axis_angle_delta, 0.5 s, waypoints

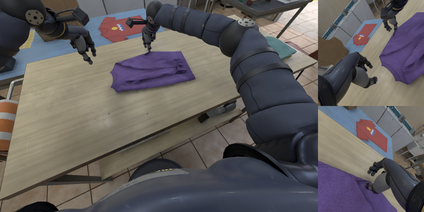R 744 -121 903, 0 0 -100, 100 8 0, 27, tips 15 26 124, 23 68 126, 6 68 125, -10 40 66, -21 39 60. L 579 131 1002, 0 0 -100, -96 27 0, 18, tips 15 -24 125, 15 -70 126, 7 -44 75, -10 -40 66, -22 -39 60. Base. Head -15 58. Camera 117 -18 1294, 51 -14 -85, -26 -97 0

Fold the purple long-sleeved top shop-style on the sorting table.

right position: 0.0 0.1 -2.7; rotation: 0.03 0.06 1.00 1.4; gripper: 2.7; thumb: 0.0 0.0 0.1; index: 0.0 0.0 0.0; middle: 0.0 0.0 0.1; ring: 0.0 0.0 0.0; little: 0.0 0.0 0.0
left position: 0.0 0.0 0.0; gripper: 1.8; thumb: 0.0 0.0 0.0; index: 0.0 0.0 0.0; middle: 0.0 0.0 0.0; ring: 0.0 0.0 0.0; little: 0.0 0.0 0.0
base: 0.0 0.0 0.0
